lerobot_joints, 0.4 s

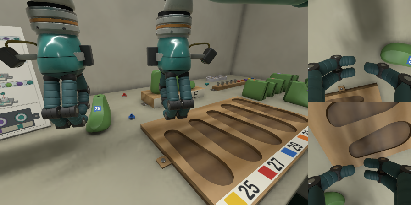R joints 85 53 -66 109 87 -92 -103, 436 -123 927, 0 -1 -100, -100 6 0, 14, tips 0 -16 130, 12 15 131, -12 15 131. L joints 90 42 -68 100 -94 91 72, 450 55 928, 0 -1 -100, 100 -7 0, 13, tips 0 16 130, 12 -15 130, -12 -14 130. Torso joints 468. Base. Head -15 22. Camera 198 -25 1055, 90 -24 -37, -26 -97 0
{"right_j1.pos": 85.4, "right_j2.pos": 52.6, "right_j3.pos": -66.4, "right_j4.pos": 108.5, "right_j5.pos": 86.5, "right_j6.pos": -91.6, "right_j7.pos": -102.9, "right_grip.pos": 11, "right_thumb_x.pos": 0.0, "right_thumb_y.pos": -16.0, "right_thumb_z.pos": 129.6, "right_index_x.pos": 11.5, "right_index_y.pos": 14.8, "right_index_z.pos": 130.9, "right_middle_x.pos": -11.5, "right_middle_y.pos": 14.6, "right_middle_z.pos": 130.9, "left_j1.pos": 89.6, "left_j2.pos": 41.9, "left_j3.pos": -68.0, "left_j4.pos": 99.8, "left_j5.pos": -94.0, "left_j6.pos": 91.5, "left_j7.pos": 71.7, "left_grip.pos": 11, "left_thumb_x.pos": 0.0, "left_thumb_y.pos": 15.9, "left_thumb_z.pos": 129.6, "left_index_x.pos": 11.5, "left_index_y.pos": -14.7, "left_index_z.pos": 130.4, "left_middle_x.pos": -11.5, "left_middle_y.pos": -14.2, "left_middle_z.pos": 130.5, "t1.pos": 467.9, "forward.pos": 0.0, "left.pos": 0.0, "turn_left.pos": 0.0, "pan.pos": -15.0, "tilt.pos": 22.0}

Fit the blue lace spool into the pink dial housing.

{"right_j1.pos": 85.6, "right_j2.pos": 52.5, "right_j3.pos": -66.4, "right_j4.pos": 108.6, "right_j5.pos": 86.5, "right_j6.pos": -91.8, "right_j7.pos": -102.6, "right_grip.pos": 11, "right_thumb_x.pos": 0.0, "right_thumb_y.pos": -15.8, "right_thumb_z.pos": 129.5, "right_index_x.pos": 11.5, "right_index_y.pos": 14.9, "right_index_z.pos": 130.8, "right_middle_x.pos": -11.5, "right_middle_y.pos": 14.7, "right_middle_z.pos": 130.9, "left_j1.pos": 89.4, "left_j2.pos": 42.2, "left_j3.pos": -67.9, "left_j4.pos": 100.1, "left_j5.pos": -94.0, "left_j6.pos": 91.4, "left_j7.pos": 71.7, "left_grip.pos": 11, "left_thumb_x.pos": 0.0, "left_thumb_y.pos": 15.4, "left_thumb_z.pos": 129.7, "left_index_x.pos": 11.5, "left_index_y.pos": -14.8, "left_index_z.pos": 130.3, "left_middle_x.pos": -11.5, "left_middle_y.pos": -13.7, "left_middle_z.pos": 130.4, "t1.pos": 467.9, "forward.pos": 16.1, "left.pos": -26.4, "turn_left.pos": -2.1, "pan.pos": -15.1, "tilt.pos": 22.0}
